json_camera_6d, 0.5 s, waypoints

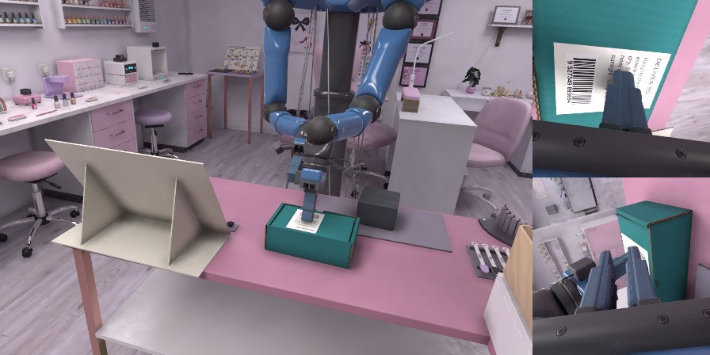R 78 -6 1079, -32 65 -69, 8 74 66, 16. L 107 100 958, -15 99 5, -29 1 -96, 0. Base. Camera 546, 4 -92 -39
{"right": {"position": [0.078, -0.006, 1.079], "rotation": [-0.945, -0.156, 0.286, 0.079, 0.743, 0.665], "gripper": 0.016}, "left": {"position": [0.107, 0.100, 0.958], "rotation": [0.946, 0.158, -0.283, -0.287, 0.006, -0.958], "gripper": 0.000}, "base": [0.000, 0.000, 0.000]}

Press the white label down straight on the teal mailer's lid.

{"right": {"position": [0.077, -0.005, 1.079], "rotation": [-0.945, -0.156, 0.286, 0.079, 0.743, 0.665], "gripper": 0.016}, "left": {"position": [0.114, 0.092, 0.977], "rotation": [0.946, 0.158, -0.283, -0.288, 0.010, -0.958], "gripper": 0.000}, "base": [0.000, 0.000, 0.000]}
